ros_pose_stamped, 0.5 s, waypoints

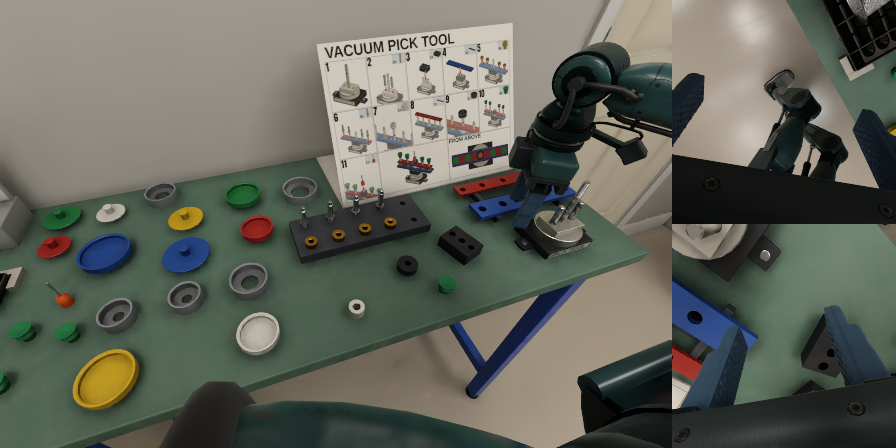R 392 -433 93, 0 0 -100, -81 59 0, 58. L 252 479 217, 1 1 -100, 70 -71 0, 110. Base. Head -18 45. Camera 107 -25 451, 67 -22 -71, -31 -95 0
right_pose: {position: {x: 0.3921, y: -0.4334, z: 0.0926}, orientation: {x: 0.455, y: -0.891, z: 0.001, w: 0.000}}
right_gripper: {position: 0.0582}
left_pose: {position: {x: 0.2520, y: 0.4789, z: 0.2168}, orientation: {x: -0.925, y: -0.379, z: -0.005, w: 0.001}}
left_gripper: {position: 0.1100}
base: {forward: 0.0000, left: 0.0000, turn_left: 0.000}
head: {pan: -0.315, tilt: 0.787}

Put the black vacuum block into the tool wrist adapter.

right_pose: {position: {x: 0.4059, y: -0.3575, z: 0.0699}, orientation: {x: 0.169, y: -0.986, z: 0.000, w: 0.000}}
left_pose: {position: {x: 0.2520, y: 0.4788, z: 0.2170}, orientation: {x: -0.925, y: -0.379, z: -0.005, w: 0.001}}
base: {forward: -0.0001, left: 0.0001, turn_left: 0.000}
head: {pan: -0.313, tilt: 0.787}
